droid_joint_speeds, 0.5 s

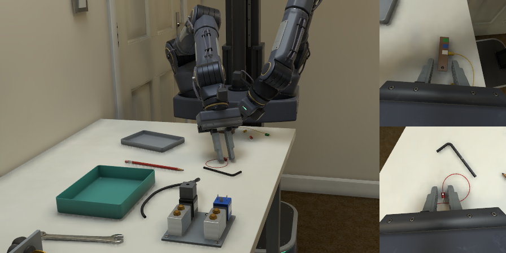R joints -34 77 -35 47 30 39 156, 713 74 796, 43 25 -86, 50 -86 0, 20. L joints -6 47 -7 95 31 52 57, 468 48 799, -16 -62 -77, -97 24 0, 36. Torso joints 426. Camera 1965 296 1249, -93 -24 -28, -24 97 -3

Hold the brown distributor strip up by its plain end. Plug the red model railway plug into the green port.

[0.00, 0.00, 0.00, -0.01, 0.00, 0.01, 0.00, 1.00, 0.00, 0.00, 0.00, 0.01, 0.01, -0.01, 0.00, 1.00, 0.000]
